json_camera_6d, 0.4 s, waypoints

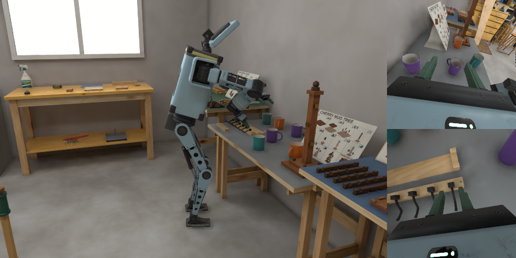R 407 -24 2228, 58 70 42, 31 28 -91, 34. L 560 -197 2198, 29 56 -78, -95 8 -29, 66. Base. Camera 706, 0 -96 -29
{"right": {"position": [0.407, -0.024, 2.228], "rotation": [0.757, -0.651, 0.054, 0.310, 0.285, -0.907], "gripper": 0.034}, "left": {"position": [0.560, -0.197, 2.198], "rotation": [0.101, -0.823, -0.558, -0.952, 0.082, -0.294], "gripper": 0.066}, "base": [0.000, 0.000, 0.000]}

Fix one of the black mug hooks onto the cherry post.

{"right": {"position": [0.426, -0.002, 2.239], "rotation": [0.752, -0.657, 0.055, 0.310, 0.279, -0.909], "gripper": 0.034}, "left": {"position": [0.560, -0.197, 2.198], "rotation": [0.101, -0.824, -0.558, -0.952, 0.082, -0.294], "gripper": 0.066}, "base": [0.000, 0.000, 0.000]}
